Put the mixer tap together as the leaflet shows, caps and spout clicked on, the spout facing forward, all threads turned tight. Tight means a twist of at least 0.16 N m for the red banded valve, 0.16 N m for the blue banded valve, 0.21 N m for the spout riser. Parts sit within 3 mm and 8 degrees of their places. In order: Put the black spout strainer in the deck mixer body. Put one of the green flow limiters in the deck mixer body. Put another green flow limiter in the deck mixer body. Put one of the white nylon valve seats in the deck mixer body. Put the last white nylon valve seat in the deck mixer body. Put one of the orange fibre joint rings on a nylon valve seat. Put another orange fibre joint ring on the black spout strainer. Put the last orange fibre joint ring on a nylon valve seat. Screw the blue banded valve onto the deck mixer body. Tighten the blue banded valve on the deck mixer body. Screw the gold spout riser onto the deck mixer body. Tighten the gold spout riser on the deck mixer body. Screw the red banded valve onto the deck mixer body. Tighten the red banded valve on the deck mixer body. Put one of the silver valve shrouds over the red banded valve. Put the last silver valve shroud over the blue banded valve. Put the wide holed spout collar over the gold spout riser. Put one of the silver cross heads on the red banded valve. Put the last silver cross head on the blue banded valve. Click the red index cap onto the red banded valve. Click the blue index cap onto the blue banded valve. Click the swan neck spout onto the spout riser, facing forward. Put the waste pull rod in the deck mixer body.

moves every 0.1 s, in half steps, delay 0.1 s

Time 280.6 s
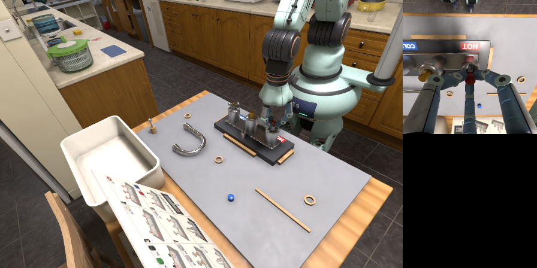C542 R542618389501600500517500401012t500486645i513507645m488507645e581494436

hold
Ri470483477m531483476
R498508500
R498504500
R498500500
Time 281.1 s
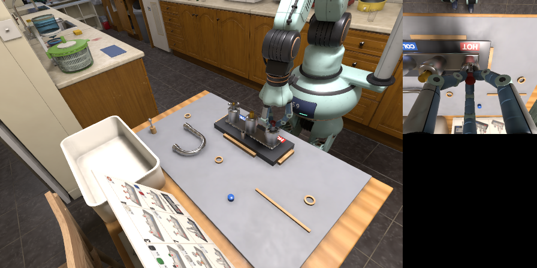C542 R542618389501600500517500401012t500486645i513507645m488507645e581494436

R500496500
hold
hold
Rt500519490i476486484m524486483
R498496500t500507497i491495496m509495496
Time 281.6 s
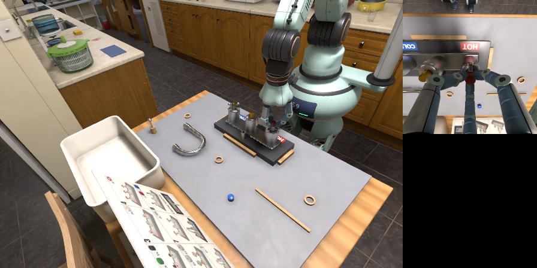C542 R542617389501600500517500401013t500486645i514508645m488507646e581494436

R498494500t500499500i501500500m499500500
R500494500t500497500i502501500m497501500
R500488500t500496499i503502499m496502499
R500482500t500493500i505504500m493504500
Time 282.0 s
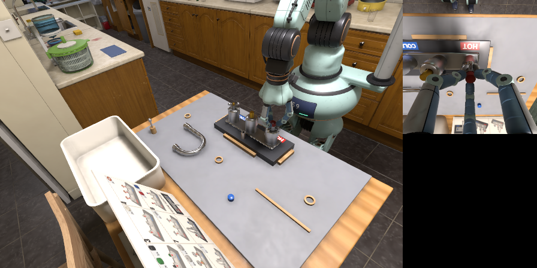C542 R542615389501600500517500401021t500482645i517509646m485509646e581493437

R500480500i505504500
R500478500t500496501i503502501
R500486500
R500496500
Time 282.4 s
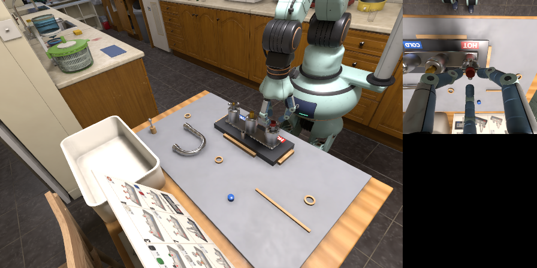C542 R542612389501600500517500401032t500476646i521512647m479512646e583492439

hold
hold
R486500482
R473502464
R459510447
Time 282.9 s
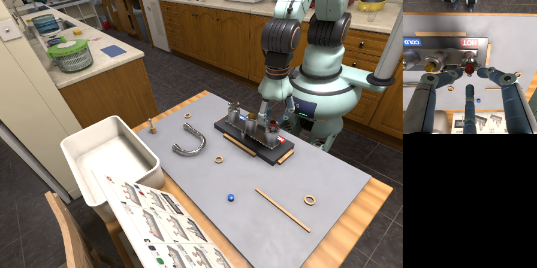C542 R539612385501600500517500402032t500476646i521512647m479512646e581494436

R451518435500500502500
R445526429
R439528423
R435530419498502502500
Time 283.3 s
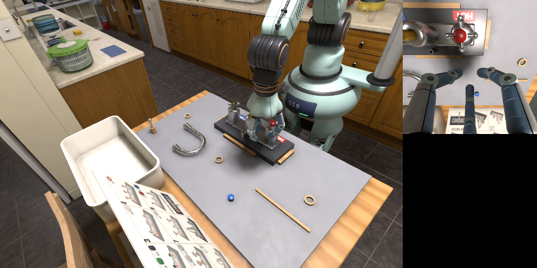C542 R526617370501600501517501402032t500476646i521512647m479512646e571504424

R437532419
R437534421
R439538423
R443542427
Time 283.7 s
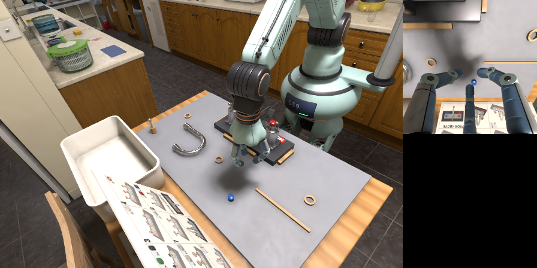C542 R512624352501600501516501401032t500476646i521512647m479512646e561521411

R449546435
R461550449
R471550463498502502500
R482544478
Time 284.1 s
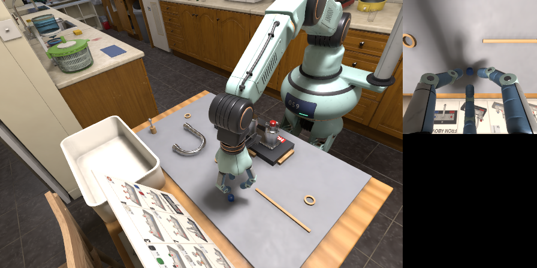C542 R503635341500600501516501401032t500476646i521512647m479512646e555539402

R490536490
R496522496
hold
hold
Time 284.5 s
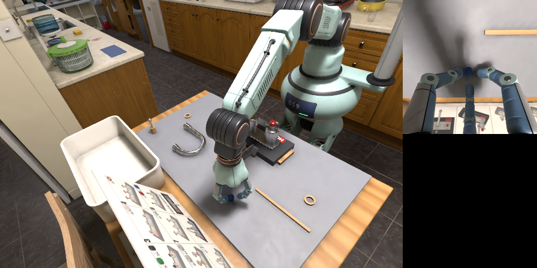C542 R502640339500600500515500401032t500476646i521512647m479512646e553544401

hold
R498502502
R496506504
R496508504
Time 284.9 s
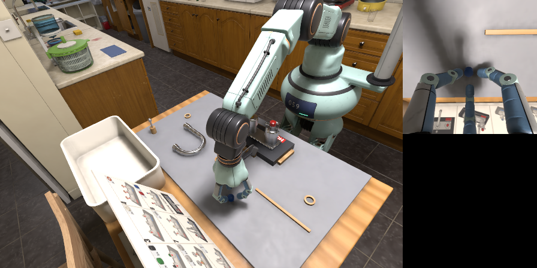C542 R502640340500600500515500401032t500476646i521512647m479512646e553544401

R498508502
R500508500
R500508500
R500508500
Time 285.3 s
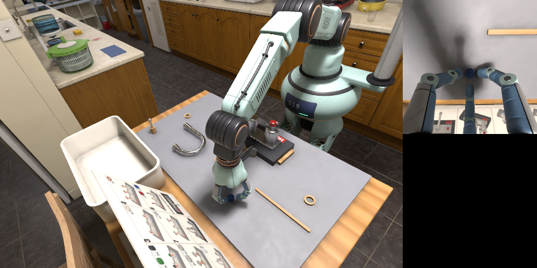C542 R501642340500600500515500401032t500476646i521512647m479512646e553545401

R500508500
R500510500
R500510500
R500508500
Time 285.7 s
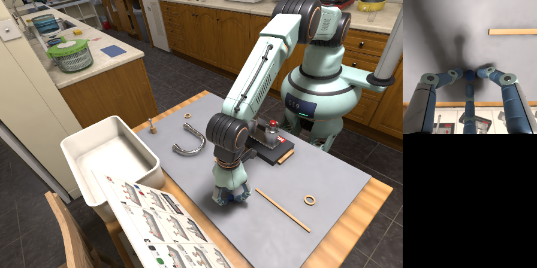C542 R501644340500600500515500401032t500476646i521512647m479512646e553546401

R500506500
R500504500
R500504500
R500504500
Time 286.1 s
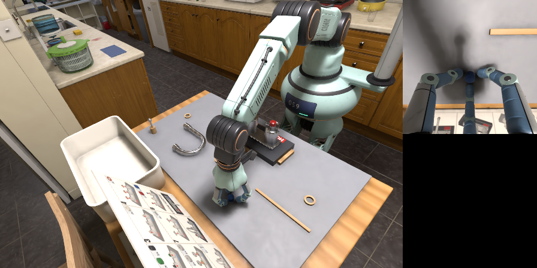C542 R501645340500600500515500401032t500476646i521512647m479512646e552547401

R500506500
R500500500
hold
hold
hold
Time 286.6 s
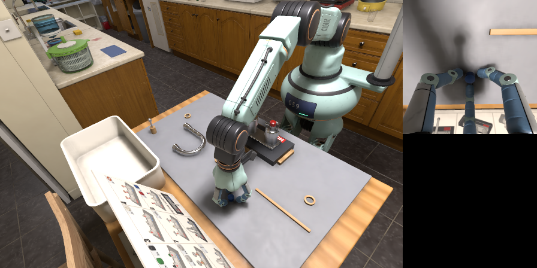C542 R501645340500600500515500401032t500476646i521512647m479512646e552547401

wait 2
Rt500504500i496498500m504498500
hold
Rt500504500i495498500m504498500
Rt500504500i495497500m504497500
Rt500504500m504497500
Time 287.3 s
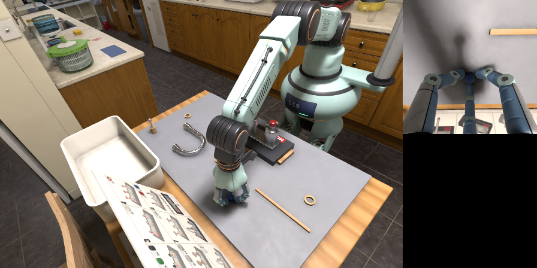C542 R501645340500600500515500401022t500481646i517510647m484510647e552547401

Rt500504500i495497500m504497500
Rt500504500i495497500m505498500
Rt500501500i497498499m502499499
Rt500504497i492496495m507496496
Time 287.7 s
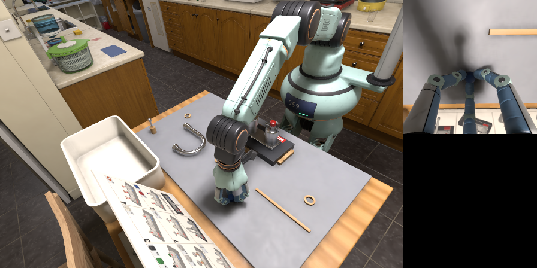C542 R501645340500600500515500401017t500484647i515509648m486508648e552547401

Rt500508495i488493492m511493493
R500500500t500510495i487493493m513493493
Rt500509496i488493494
Ri489494494
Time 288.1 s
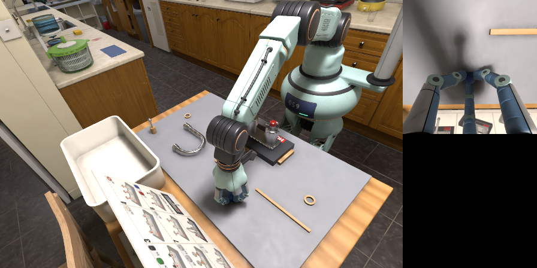C542 R501645340500600500515500401015t500485646i513508646m486507646e552547401

hold
hold
R500488502
R500472504
R502460514
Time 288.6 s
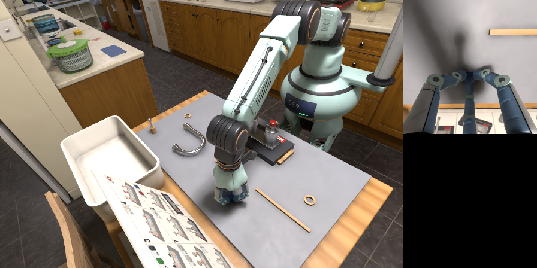C542 R501643340500600500515500401015t500485646i513508646m486507646e553544401

R504454528
R507452548
R509452566
R511456580
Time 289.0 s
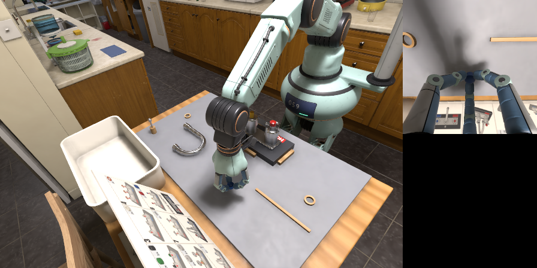C542 R503633348499600499516500401015t500485646i513508646m486507646e555530408

R512460590
R512468592
R512472594
R512472596
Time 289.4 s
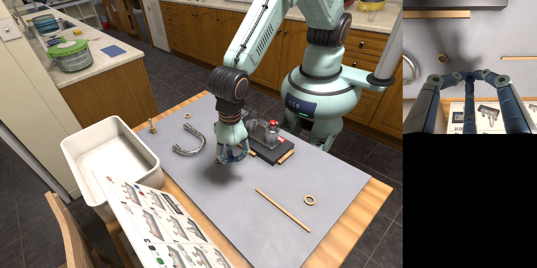C542 R506625368499600499516499401015t500485646i513508646m486507646e559514421

R512472596
R512472596
R512474596
R512474594502498500500
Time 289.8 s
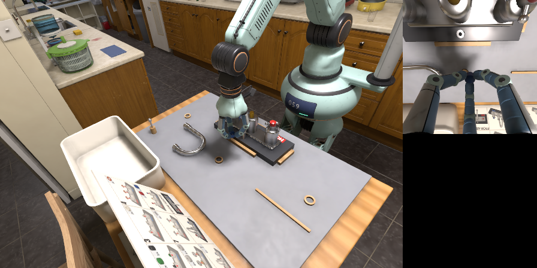C542 R509619389499600499515499401015t500485646i513508646m486507646e564502434

R512474594
R510476588
R509480580
R509484572
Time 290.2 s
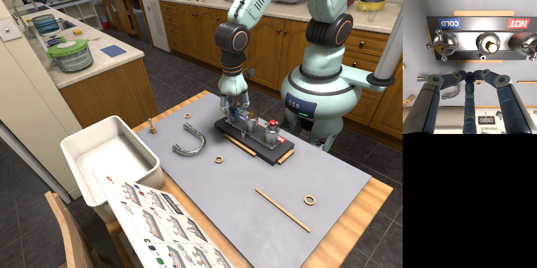C542 R512614409499600499517499401015t500485646i513508646m486507646e571495445

R507490560
R505496546i490493494m512493493
R505502534
R502502518
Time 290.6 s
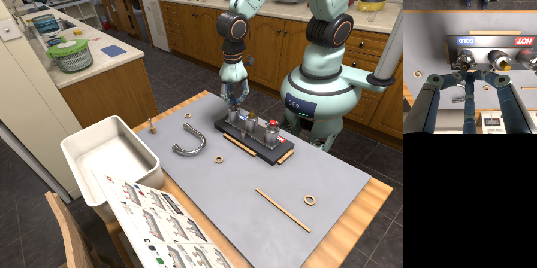C542 R514612422499600499516499401015t500485646i514507646m487507646e574492450

R500502504502500500500
R500500500
hold
R500500500
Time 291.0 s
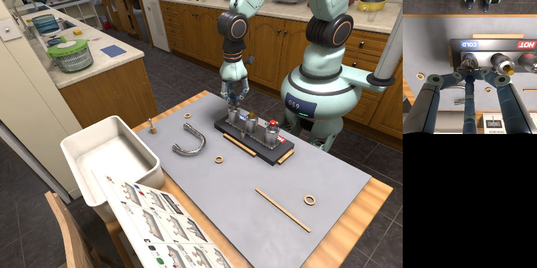C542 R514612423499600500516500401015t500484646i514507646m487507646e574492450

R500504502
R500508502
R500510502
R500510502
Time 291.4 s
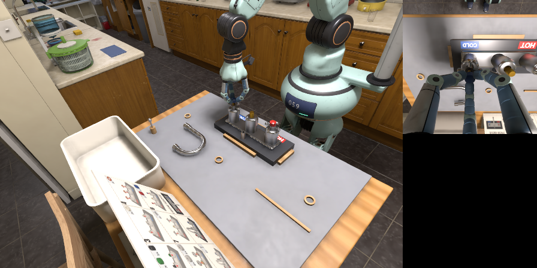C542 R514614424500600500516500401015t500484646i514507646m487507646e573493449

R500508500
R500506500
R500506500
R500506500
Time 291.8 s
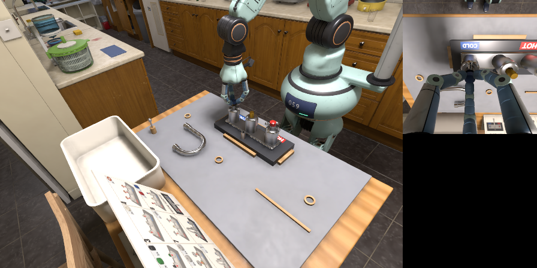C542 R514615424500600500516500401015t500484646i514507646m487507646e572493449

R500508500
R500510500
hold
hold
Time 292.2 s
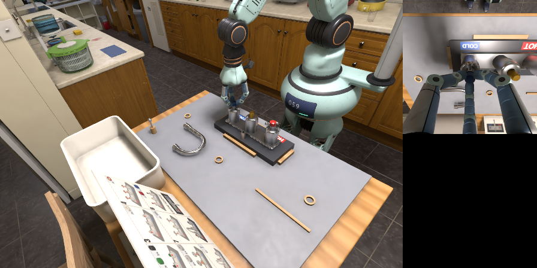C542 R514617424499600500516500401015t500484646i514507646m487507646e571493449

R500500500
Ri489495495
hold
hold
hold
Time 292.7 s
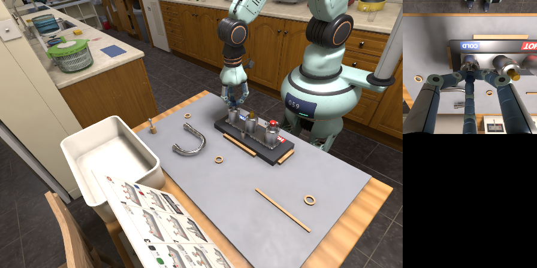C542 R514617424499600500516500401015t500485646i514508646m487507646e571493449

hold
R500504500t500516492i481489488m519488487
R500508500t500524485i471483478m529483477
R500512500t500525484i469482476m531482475
R500512500
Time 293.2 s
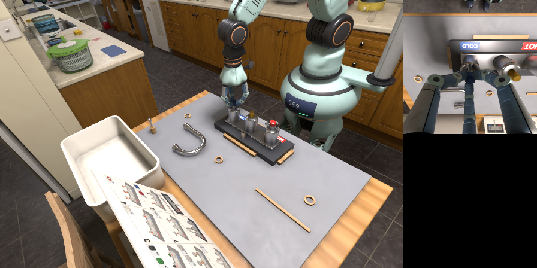C542 R514617424499600500516500401013t500486645i513508645m487506645e571494448

R500514500m530484476
R500516498t500523486m531487477
R500514498i470481477m532488477
Ri470482476m532487477
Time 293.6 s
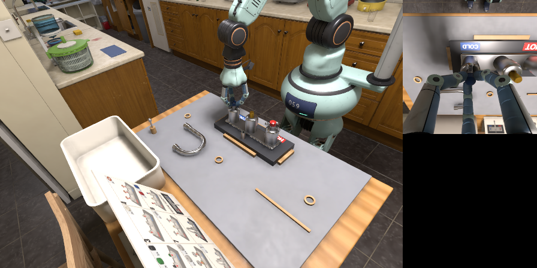C542 R514618424499600500517500401012t500487644i513508645m486503645e570494448

R500508498
R500502498
R500498498
R500496498
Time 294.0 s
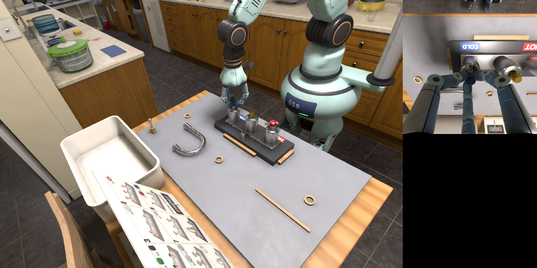C542 R514618424500600500517500401012t500487644i512509645m486503645e571494448

hold
hold
R500496498t500512494i484489490m518493490
R500494498t500501500i499500500m501500500
R500494498t500498500i502501500m498501500
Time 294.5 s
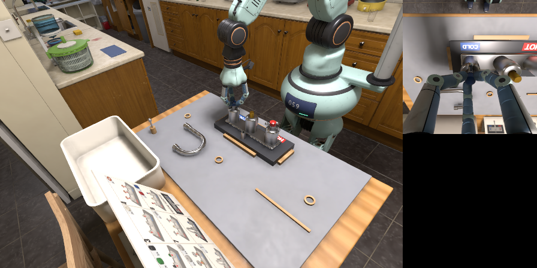C542 R514617424500600500517500401014t500486645i512509646m485503646e571494448

R500494498t500497499i503502499m497502499
R500488498t500494499i505502499m495505499
R500484500t500493500i506502500m495507500
R500480500t500495501i505501501m497506501
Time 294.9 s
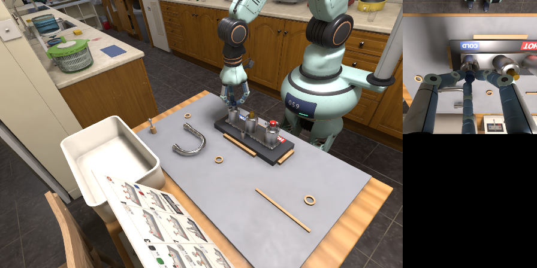C542 R514615424499600500516500401024t500480645i517511645m481506645e573493449

R500478500
R500486500t500499501m500502501
R500496500t500500501
hold
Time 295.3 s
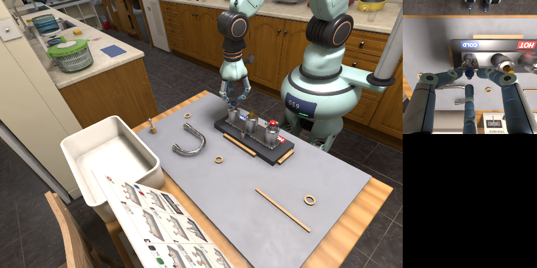C542 R514612424499600500516500401031t500476646i520511646m479511646e574492450

hold
R484500490500520500500t500494500i506504501m494504500
R468500479500542500500t500481500i516510501m484510500
R460506473500556498500t500476500i521512500m479512500
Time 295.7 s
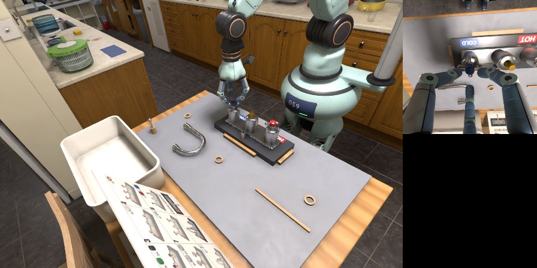C542 R511612422499600500501500400046t500469647i526515647m473515647e572493449

R460510471500564500500i516509500m484509500
R460514471500566500500
R462514473498564500500
R462514473498564500500
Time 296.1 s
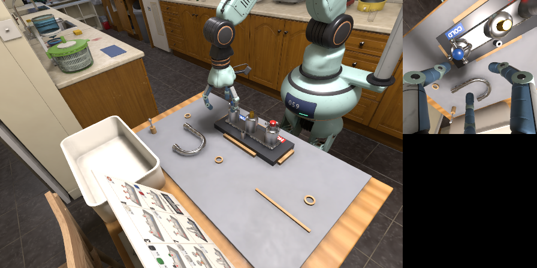C542 R502614415500600500453500412081t500451647i542524647m458524647e564499444

R462514473500564500500
R460516473500566500500
R460516473500566502500
R462516473500564502500
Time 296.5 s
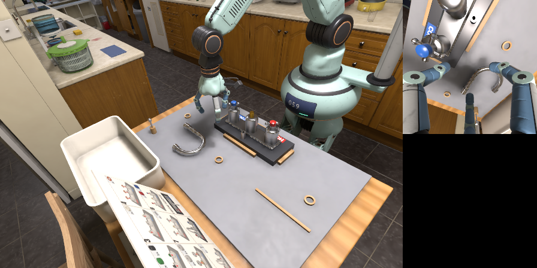C542 R492618409500600501413501450081t500451647i542524647m458524647e557505440

R462518473498564502500
R462520473498566500500
R462520475500566500500
R464522475500564500500
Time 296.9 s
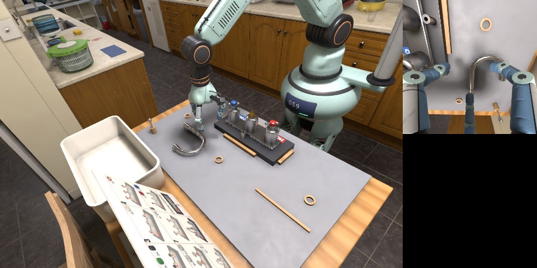C542 R484622403501600501400501499081t500451647i542524647m458524647e550512436

R466526475500564502500
R466528477500566502500
R468530477498566500500
R472536480498564500500
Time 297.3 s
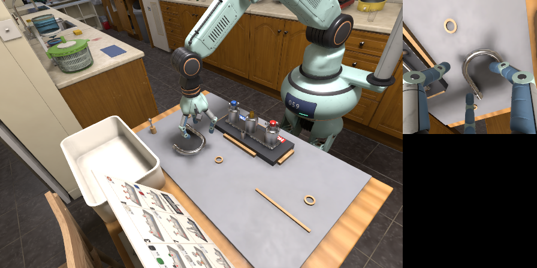C542 R477628399501600500409501542081t500451647i542524647m458524647e543521432

R478540486500562502500
R486538490500552502500
R492532494500538500500
R496520498500520500500
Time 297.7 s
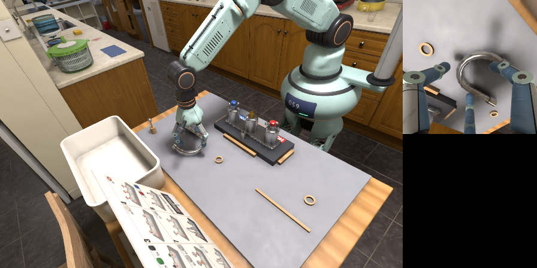C542 R473636396501600500432500573081t500451647i542524647m458524647e539528430

hold
hold
hold
Ri514508500m486508500
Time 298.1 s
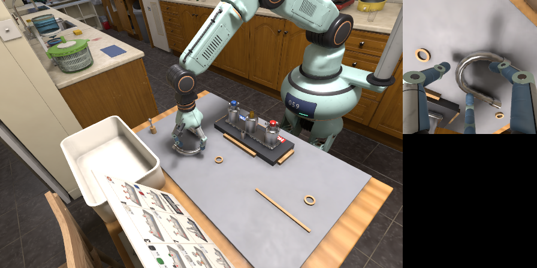C542 R473637396501600500434500575081t500451647i542524647m458524647e539529430

Ri515509499m485509499
Ri516509498m485509498
Ri512507499m489507499
Ri508505499m492505499
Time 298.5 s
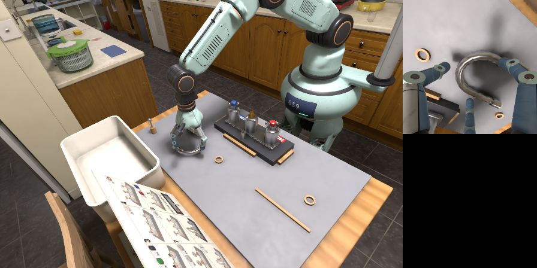C542 R473637396501600500434500575108t500451647i560534646m441534646e539529430

Ri507504500m493504500
Ri507504499m494503499
Ri506504499m494503499
Ri506504499m494503499
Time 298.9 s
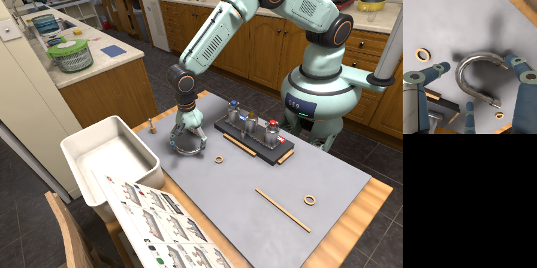C542 R473637396501600500434500575121t500451647i569540645m432539645e539529430

Ri506503499m495503499
Ri506503498m495503499
Ri506503498m495503499
Ri506503497m495503498
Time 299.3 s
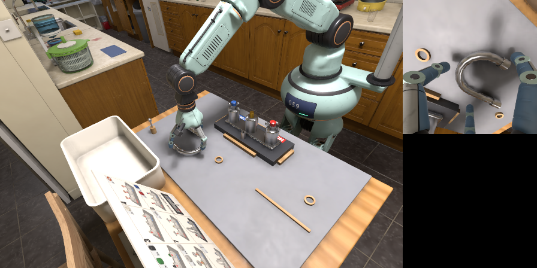C542 R473637396501600500434500575133t500451647i576544643m425543644e539529430

R498502502i504502498m495503498
R496506506500502502500
R496508508
R498510504
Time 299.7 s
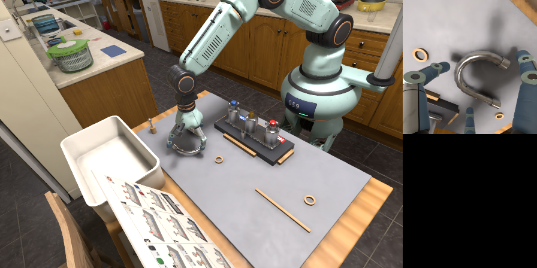C542 R473638397500600500434500576140t500451647i580546641m420546642e539529430

R500510500
R500510500
R500510500
R500512500
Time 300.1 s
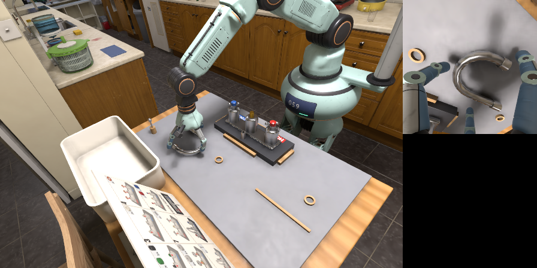C542 R473640398500600500434500576140t500451647i580546641m420546642e538530430

R500512500
R500510500
R500510500
R500510500
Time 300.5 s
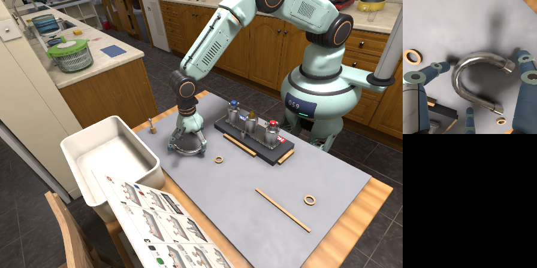C542 R473643398500600500434500576140t500451647i580546641m420546642e537532430

R500510500
R500510500
R500510500
R500508500
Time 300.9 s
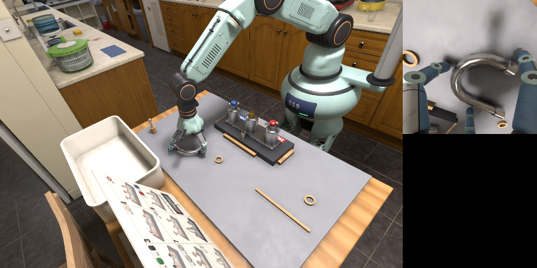C542 R473645398500600500434500576140t500451647i580546641m420546642e537533429

R500506500
R500504500
R500500500
hold
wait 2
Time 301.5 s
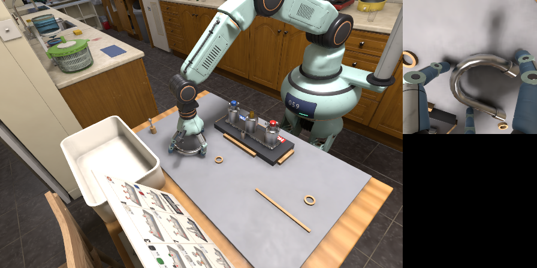C542 R473645398500600500434500576140t500451647i580546641m420546642e537533429

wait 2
R496500504
R492500510
R490500510
R492502508
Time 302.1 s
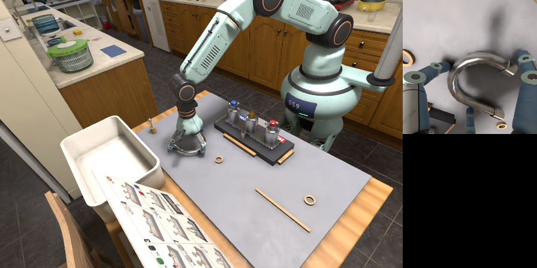C542 R471645399500600500434500575140t500450647i580546641m420546642e536534430

hold
hold
R500502502500500500500
hold
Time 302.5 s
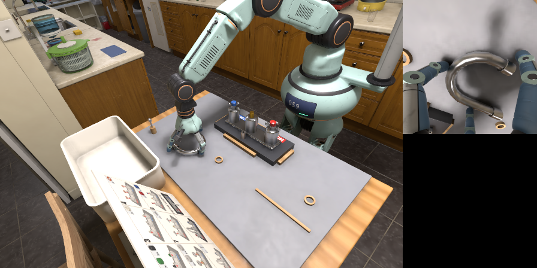C542 R471645399500600500434500576141t500448647i580546641m420546642e536534430

Ri494497504m506497504
Ri490494505m509495504
Ri486492506m513493506
Ri489494504m510494504
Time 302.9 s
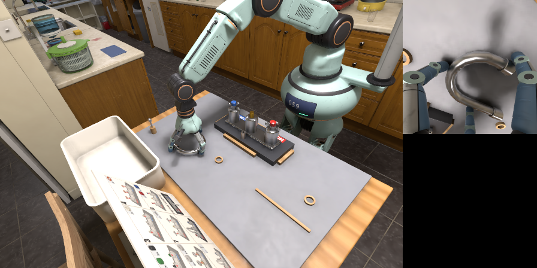C542 R471645399500600500435500576130t500448647i572541645m427542646e536534430

Ri484492505m514492505
Ri482491506m517491506
hold
Rt500504500i482493505m516493505
Rm515494505
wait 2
R504490498504492498500
R508478498508480494500
